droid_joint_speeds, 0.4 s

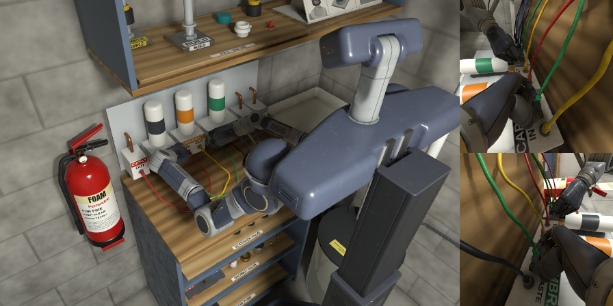R joints 3 40 -21 51 55 -45 -114, 686 -35 72, 73 3 -69, -4 100 0, 3, tips 18 34 106, 18 58 107, 7 45 62, -10 43 56, -22 42 51. L joints 14 39 -12 51 58 -58 -128, 685 163 73, 73 -1 -69, 2 100 0, 2, tips 18 -34 107, 19 -57 107, 7 -45 63, -10 -44 56, -22 -42 51. Torso joints 717. Base. Camera -329 622 1040, 62 -45 -65, -58 -82 1

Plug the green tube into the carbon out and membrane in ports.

[0.01, -0.02, -0.01, 0.04, -0.02, -0.01, 0.02, 1.00, -0.001, -0.028, 0.015, -0.004, 0.026, 0.015, 0.000, 0.000, 0.000, 0.000, 0.000, 0.000, 0.000, 0.000, 0.000, 0.01, -0.03, 0.00, 0.04, -0.01, -0.01, 0.01, 1.00, -0.001, 0.028, 0.014, -0.004, -0.026, 0.015, 0.000, 0.000, 0.000, 0.000, 0.000, 0.000, 0.000, 0.000, 0.000, 0.000, 0.000, 0.000, 0.000]
